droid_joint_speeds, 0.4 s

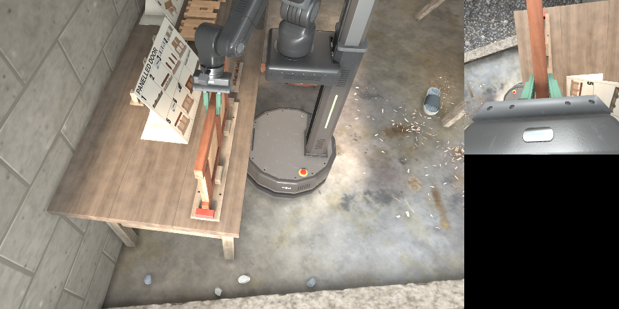R joints -65 34 86 10 44 150, 325 478 1049, 1 31 -95, 100 -2 0, 24. Torso joints 527. Base. Camera 173 1164 1849, 8 -55 -83, -99 -11 -2

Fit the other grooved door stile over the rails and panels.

[-0.01, 0.03, 0.03, 0.00, -0.08, 0.00, 1.00, 0.000, 0.000, 0.000, 0.000]
